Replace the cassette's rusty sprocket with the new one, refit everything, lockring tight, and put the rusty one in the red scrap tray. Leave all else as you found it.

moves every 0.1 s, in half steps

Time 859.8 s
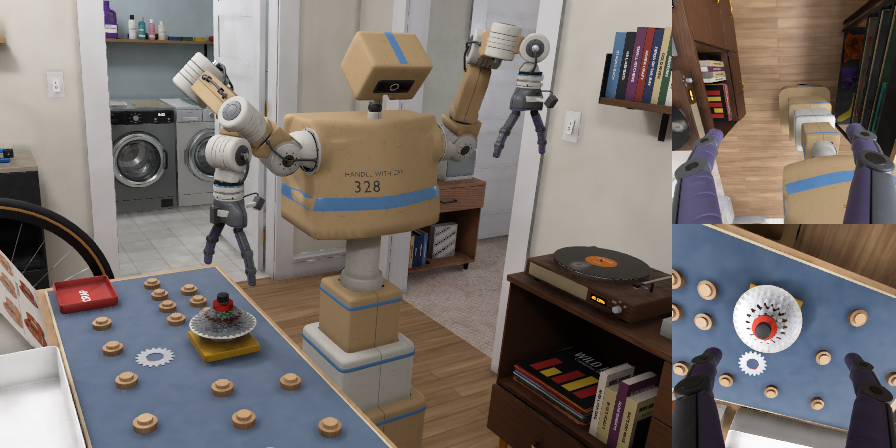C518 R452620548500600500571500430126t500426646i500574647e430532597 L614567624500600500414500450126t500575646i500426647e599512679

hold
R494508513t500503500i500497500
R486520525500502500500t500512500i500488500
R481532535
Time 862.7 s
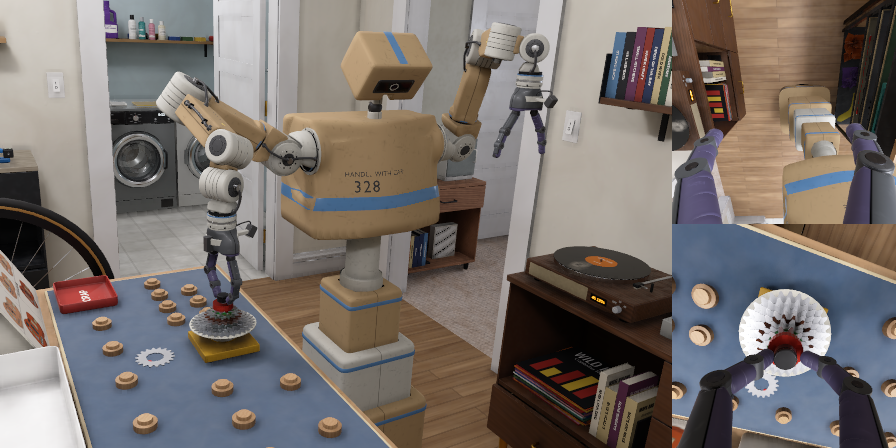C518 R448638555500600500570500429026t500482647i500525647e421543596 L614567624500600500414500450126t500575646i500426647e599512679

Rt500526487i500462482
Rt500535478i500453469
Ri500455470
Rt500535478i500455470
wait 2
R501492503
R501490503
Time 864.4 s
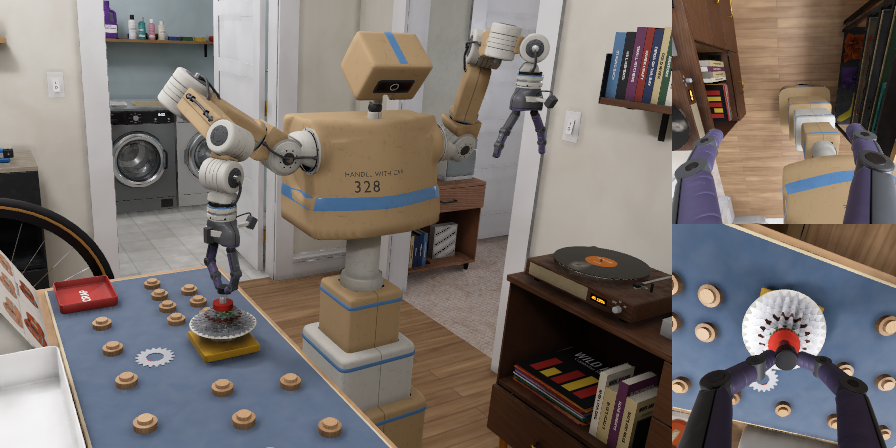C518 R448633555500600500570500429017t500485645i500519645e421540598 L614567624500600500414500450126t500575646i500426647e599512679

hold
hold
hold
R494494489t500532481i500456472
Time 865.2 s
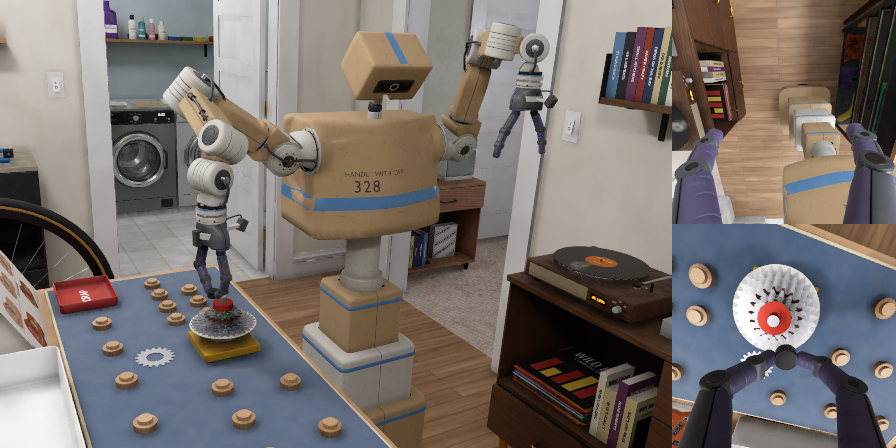C518 R443632545500600501570500429018t500484645i500519645e426540593 L614567624500600500414500450126t500575646i500426647e599512679

R465528418t500511496i500485495
R467544423t500510497i500487496
R470558431t500509497i500489496
R475574444t500508497
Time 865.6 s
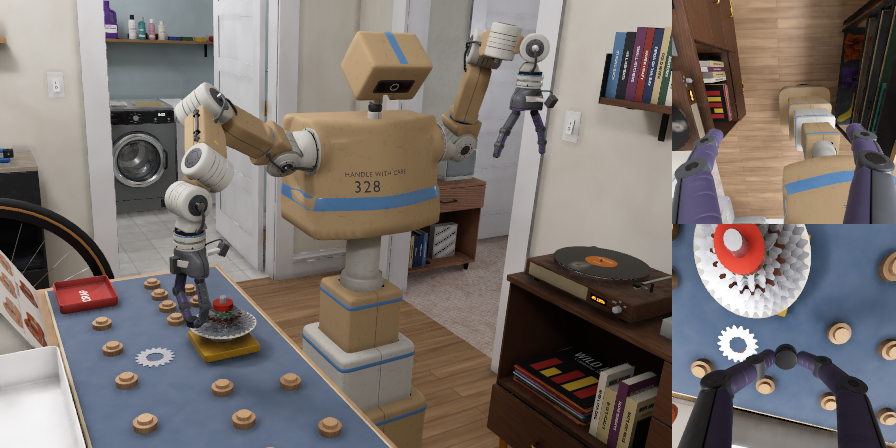C518 R436642528500600501570501429019t500484646i500520646e435548581 L614567624500600500414500450126t500575646i500426647e599512679

R481582460i500490497
R489582477t500507497i500491497
R495570491
R498550499
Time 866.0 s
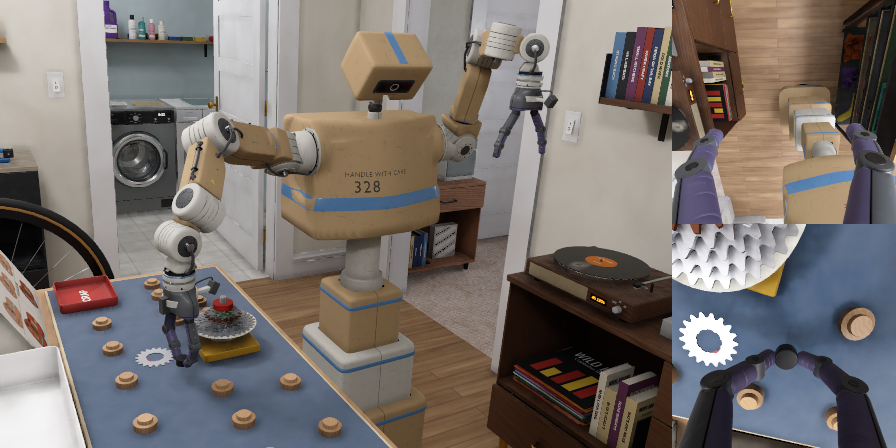C518 R434658522500600501570501429020t500484646i500520646e439561574 L614567624500600500414500450126t500575646i500426647e599511679

R500532504t500506498
R500520504i500491497
R500516504
hold
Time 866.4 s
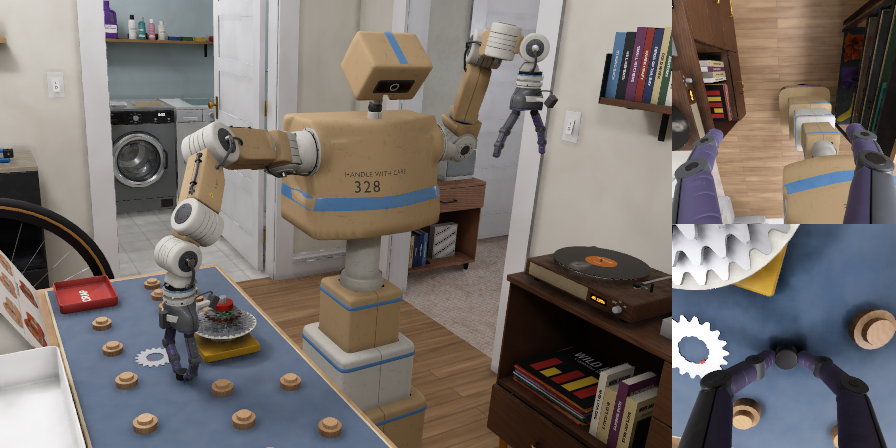C518 R433664522500600500570500429020t500484646i500520646e439564573 L614567624500600500414500450126t500575646i500426647e599511679

hold
hold
Rt500505498i500494498
R503494503t500502500i500498500
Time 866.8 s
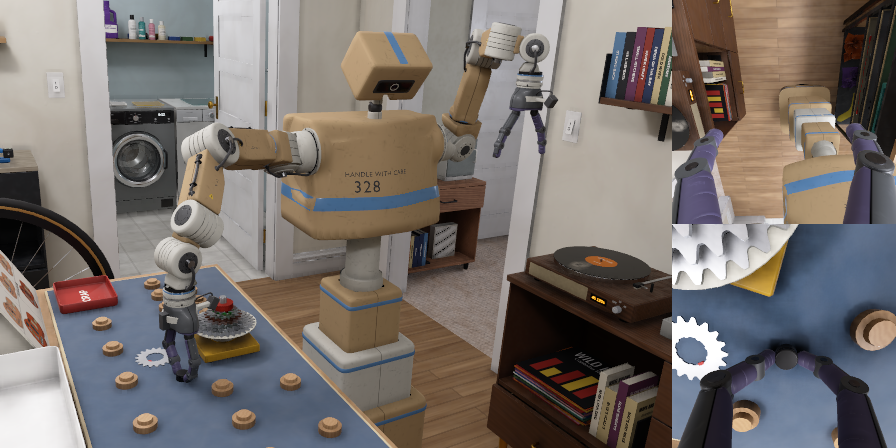C518 R433665522500600500570500429020t500484646i500521646e439565573 L614567624500600500414500450126t500575646i500426647e599512679

Rt500499500i500501500
R501490503t500497500i500503500
R500478504t500495500i500505500
R500462504t500482500i500515500
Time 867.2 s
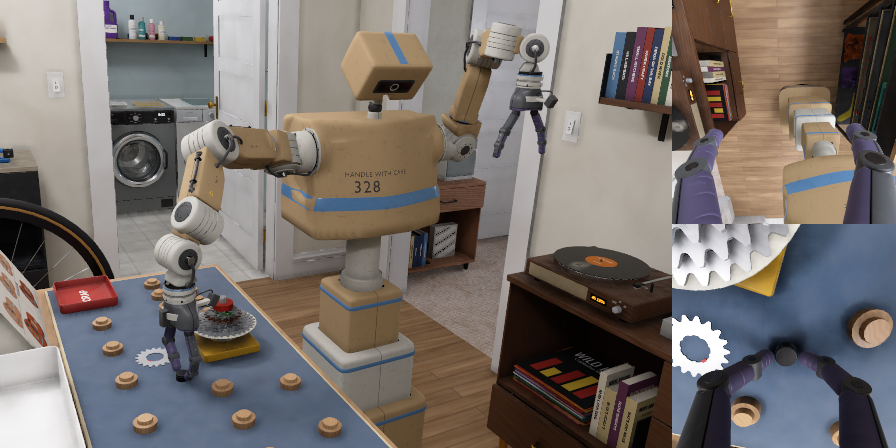C518 R434662522500600500570500429028t500480646i500525646e439564573 L614567624500600500414500450126t500575646i500426647e599512679

R502438505t500484500i500511500
R504418511500502500500i500507500
R508412521500510500500
R512422532500518500500
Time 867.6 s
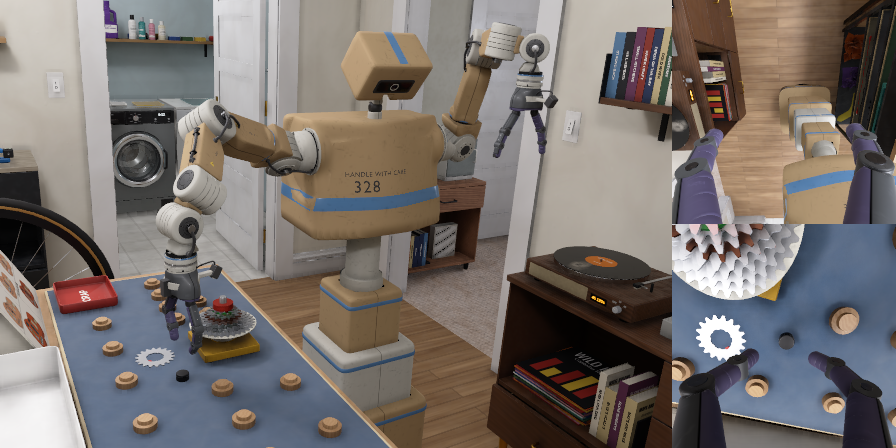C518 R435647524500600499567499426052t500465646i500534646e437554577 L614567624500600500414500450126t500575646i500426647e599511679

R516432542500528500500
R521440549502532501500
R522448557502534501500e477466536
R525456560502536501500
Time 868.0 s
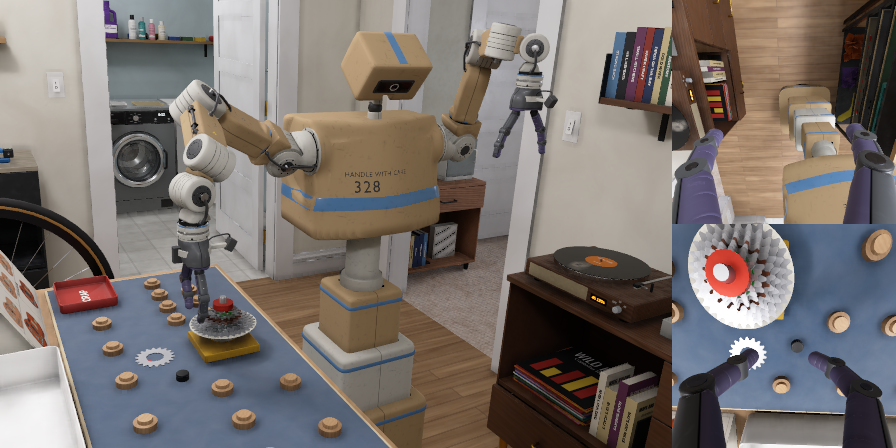C518 R439635534500600499548499412052t500465646i500534646e431545585 L614567624500600500414500450126t500575646i500426647e599512679

R527466565502536501500
R528474568503536499500
R529484571501536498500
R530494569500534500500e471500529
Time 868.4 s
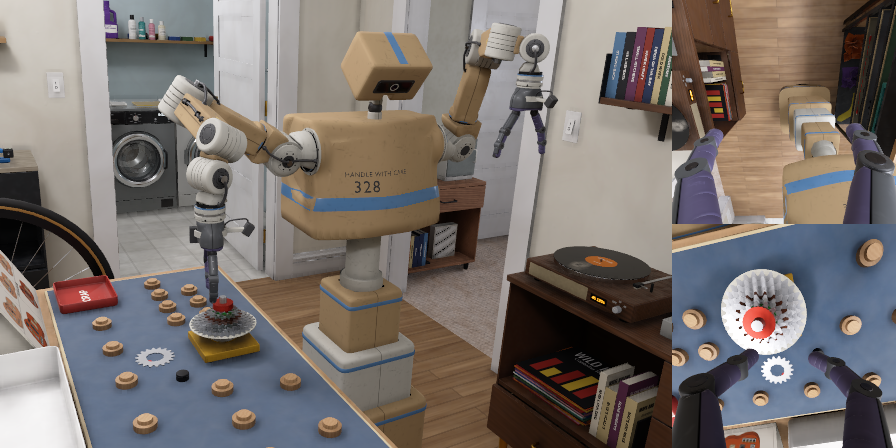C518 R444631547500600499525499403052t500465646i500534646e422544594 L614567624500600500414500450126t500575646i500426647e599512679

R526500563502528501500e485492524
R519500549503522499500e493492515
R512500527
R504498511
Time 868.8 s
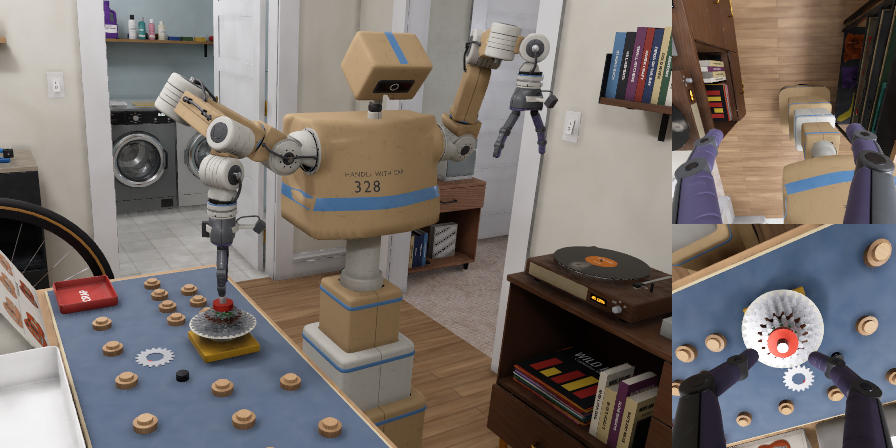C518 R448632555500600500512499401052t500465646i500534646e419543598 L614567624500600500414500450126t500575646i500426647e599512679

R500498504500500500500
hold
hold
R500512504
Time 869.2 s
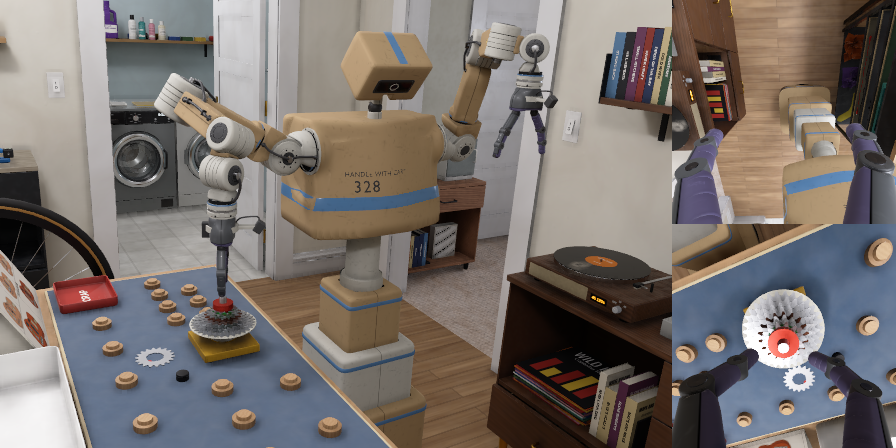C518 R448632555500600499512499401052t500465646i500534646e419543598 L614567624500600500414500450126t500575646i500426647e599512679

R500528504
R500534504
R501532503
R501524503
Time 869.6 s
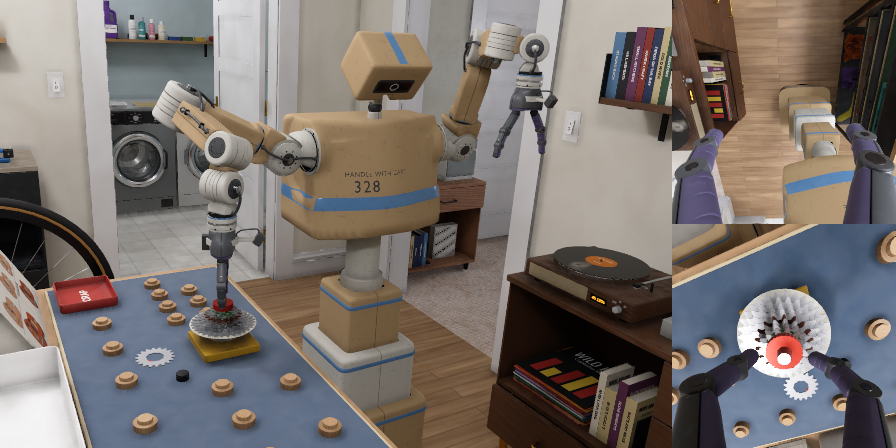C518 R448640555500600500512500401052t500465646i500534646e418547596 L614567624500600500414500450126t500575646i500426647e599512679

R500518504
R500508504500500500500
hold
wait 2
Rt500505500i500495500
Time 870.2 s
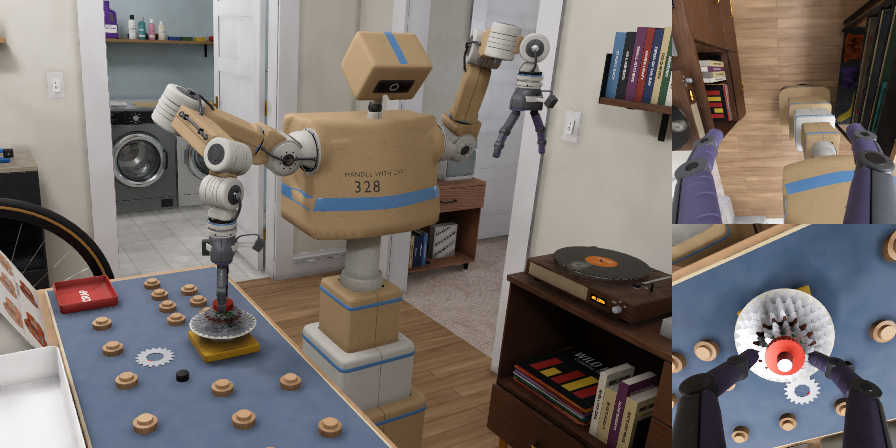C518 R448642555500600500512500401052t500465646i500534646e418549595 L614567624500600500414500450126t500575646i500426647e599512679

hold
Rt500505500
Rt500505500i500495500
Rt500505500i500495500
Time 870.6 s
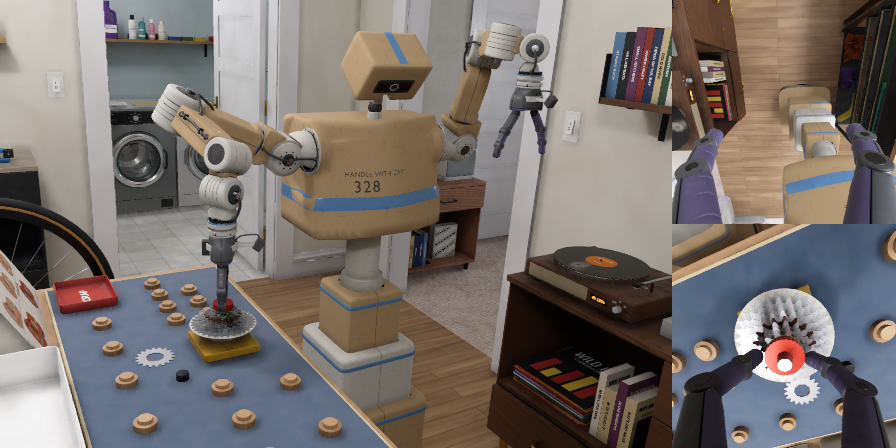C518 R448642555500600500512500401042t500471646i500529646e418549595 L614567624500600500414500450126t500575646i500426647e599512679

Rt500505500
Rt500505500i500501500
Rt500507498i500490498
Rt500521492i500469488
Rt500532484i500453474
Rt500535481i500450469
R501496503t500536481i500450469
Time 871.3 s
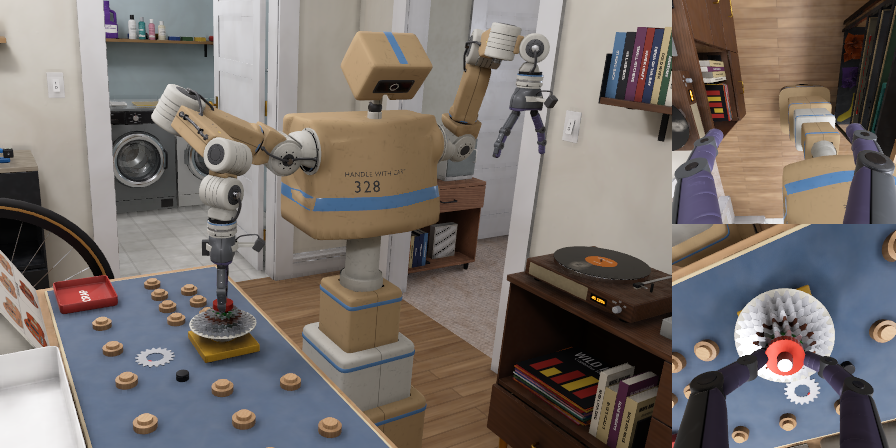C518 R448642555500600500512500401032t500477645i500525646e418549595 L614567624500600500414500450126t500575646i500426647e599512679

hold
Rt500535482
hold
R501496503500494500500
R501496503500484500500
R501496503500470500500
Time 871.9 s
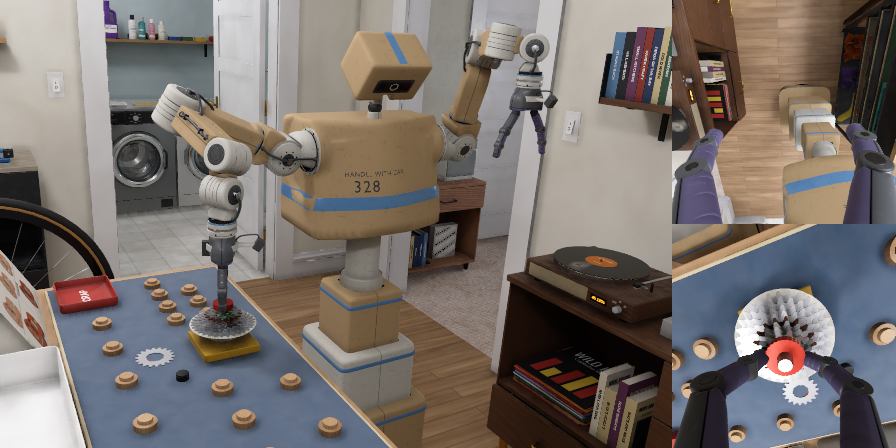C518 R448642555500600500517500401032t500476645i500525646e418548595 L614567624500600500414500450126t500575646i500426647e599512679

R501496503500456500500
R501496503500438500500
R502496501500422500500
R502496501500408500500
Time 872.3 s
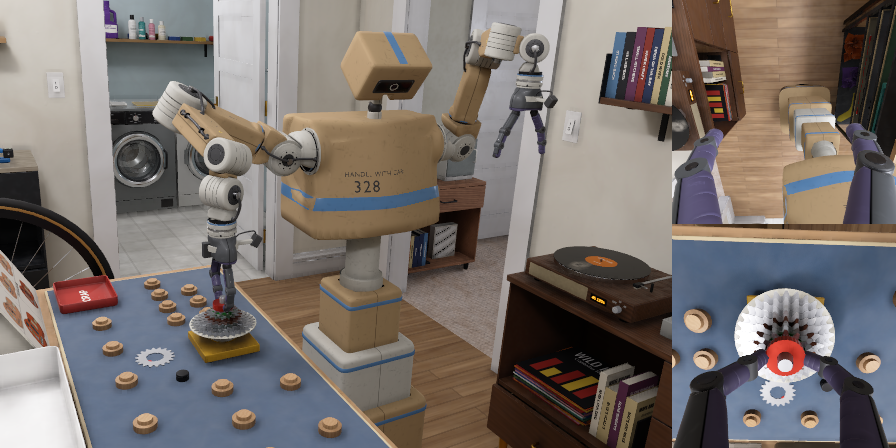C518 R448642555500600500554500416032t500476645i500525646e419547595 L614567624500600500414500450126t500575646i500426647e599512679

R503494503500398500500
R503496503500390500500
R503496503500388500500e516478499
R503494503500390500500
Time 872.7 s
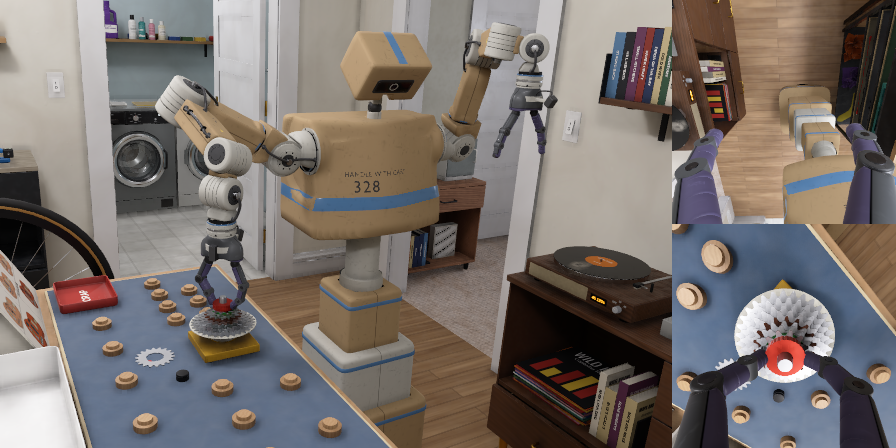C518 R448642555500600500597500475032t500476645i500525646e421544595 L614567624500600500414500450126t500575646i500426647e599512679

R503496503500386500500
R505496504500388500500
R504496506500388500500
R504496506500390500500
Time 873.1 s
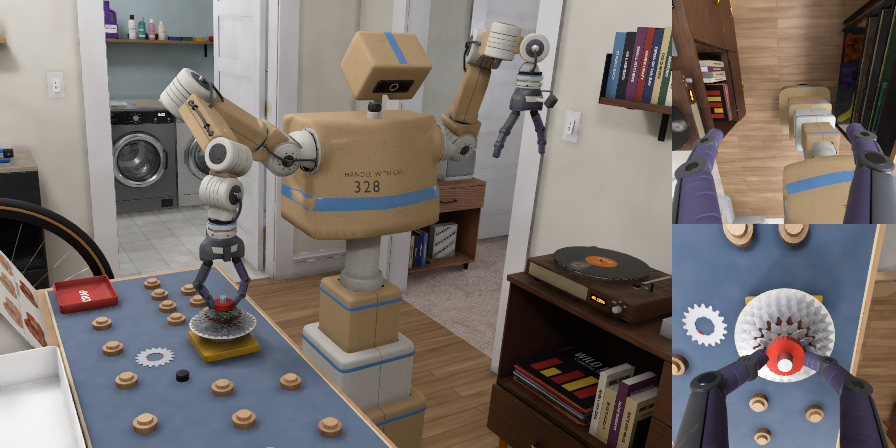C518 R448642555500600500585500552032t500476645i500525646e424540595 L614567624500600500414500450126t500575646i500426647e599512679

R502496505500386500500
R501496507500388500500
R501496507500390500500
R501496507500390500500e521482498
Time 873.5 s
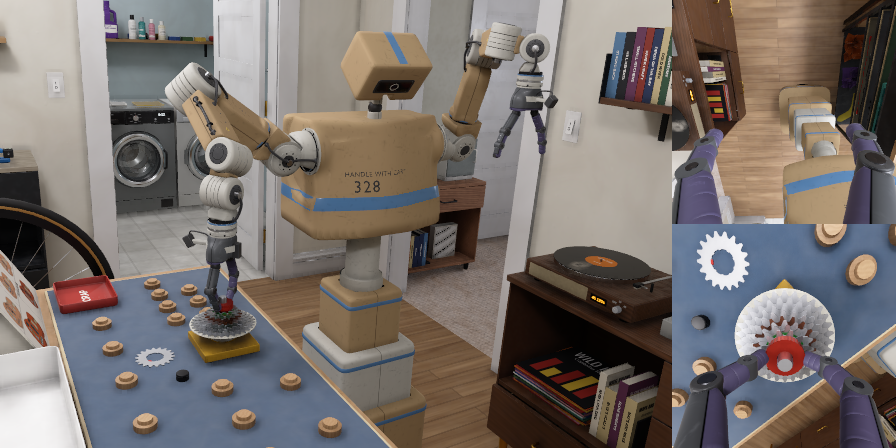C518 R448642555500600500522500597032t500476645i500525646e427537595 L614567624500600500414500450126t500575646i500426647e599512679

R501496507500388500500
R499496506500388500500
R499496506500388500500
R499496506499388502500
